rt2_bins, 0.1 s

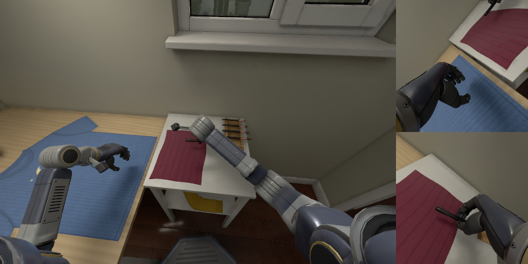R 558 -46 865, 0 0 -100, 98 -20 0, 7, tips 15 34 124, 24 55 126, 7 57 125, -10 41 57, -21 41 52. L 455 304 861, 0 0 -100, -90 44 0, 39, tips 15 -20 124, 21 -74 125, 4 -74 125, -12 -75 122, -28 -76 109. Base. Camera 112 -4 1423, 67 -4 -75, -6 -100 0

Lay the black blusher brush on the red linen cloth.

0 129 146 127 128 128 128 255 128 128 128 128 128 128 128 128 128 128 128 128 128 128 128 128 128 128 128 128 128 151 128 128 128 128 128 128 128 128 128 128 128 128 128 128 128 128 128 128
